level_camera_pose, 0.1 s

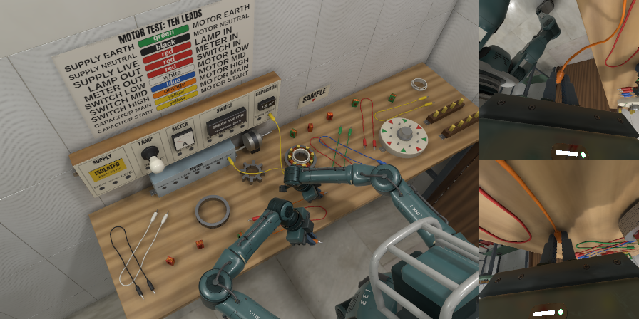R 292 1273 706, 57 81 13, -22 0 97, 11. L 229 1183 483, 56 82 -12, 23 -1 97, 12. Base. Camera 1288, -1 83 56, 100 1 0
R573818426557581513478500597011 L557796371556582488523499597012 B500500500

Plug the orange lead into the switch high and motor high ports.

R573817426557581513478500597000 L557795371556582488523499597000
